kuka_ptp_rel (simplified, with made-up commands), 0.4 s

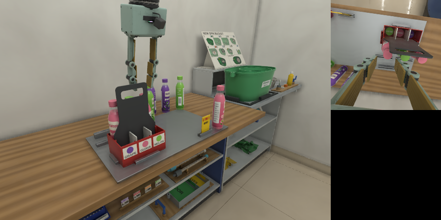R joints 62 24 101 13 50 -70, 428 -638 257, 20 0 -98, 1 100 0, 56. Torso joints 21. Camera -124 -317 383, 74 -57 -35, -62 -79 -3

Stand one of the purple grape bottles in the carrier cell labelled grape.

PTP_REL {A1 -1.89, A2 3.57, A3 -9.11, A4 0.84, A5 2.13, A6 8.64}
